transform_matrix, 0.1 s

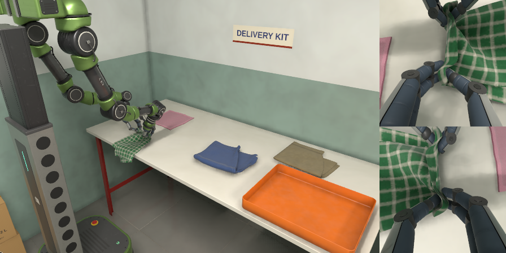R 539 -56 850, 29 48 -83, 94 0 33, 0, tips 0 -10 144, 12 6 145, -12 4 146. L 539 50 850, 29 -50 -82, -94 0 -33, 0, tips 0 5 145, 12 -5 147, -12 -4 147. Base. Camera -529 -1392 1704, 67 61 -43, 67 -75 -2
right matrix: -0.161 0.943 0.290 0.539 0.880 0.004 0.475 -0.056 0.447 0.332 -0.830 0.850; gripper: 0.000; thumb: 0.000 -0.010 0.144; index: 0.012 0.006 0.145; middle: -0.012 0.004 0.146
left matrix: -0.167 -0.942 0.290 0.539 -0.866 0.000 -0.500 0.050 0.471 -0.335 -0.816 0.850; gripper: 0.000; thumb: 0.000 0.005 0.145; index: 0.012 -0.005 0.147; middle: -0.012 -0.004 0.147
base: 0.000 0.000 0.000

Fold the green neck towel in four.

right matrix: -0.144 0.955 0.258 0.563 0.881 0.005 0.473 -0.055 0.451 0.296 -0.842 0.839; thumb: 0.000 0.015 0.130; index: 0.012 -0.011 0.136; middle: -0.012 -0.017 0.135
left matrix: -0.151 -0.953 0.263 0.563 -0.868 0.001 -0.496 0.050 0.473 -0.304 -0.827 0.839; thumb: 0.000 -0.022 0.128; index: 0.012 0.019 0.135; middle: -0.012 0.019 0.134
